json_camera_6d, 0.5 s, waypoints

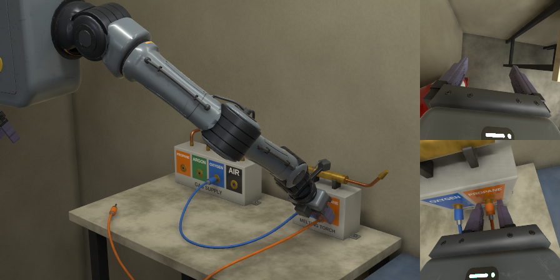R 300 199 1848, 49 53 70, 72 20 -66, 32. L -669 -14 2310, 43 74 52, 67 13 -73, 94. Base. Camera 1674, -2 -95 -31
{"right": {"position": [0.300, 0.199, 1.848], "rotation": [0.488, -0.827, 0.281, 0.722, 0.202, -0.661], "gripper": 0.032}, "left": {"position": [-0.669, -0.014, 2.310], "rotation": [0.607, -0.664, 0.436, 0.668, 0.129, -0.733], "gripper": 0.094}, "base": [0.000, 0.000, 0.000]}

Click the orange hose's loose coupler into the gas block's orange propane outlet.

{"right": {"position": [0.264, 0.163, 1.822], "rotation": [0.491, -0.824, 0.283, 0.722, 0.202, -0.662], "gripper": 0.032}, "left": {"position": [-0.669, -0.014, 2.310], "rotation": [0.607, -0.664, 0.436, 0.668, 0.129, -0.733], "gripper": 0.094}, "base": [0.000, 0.000, 0.001]}
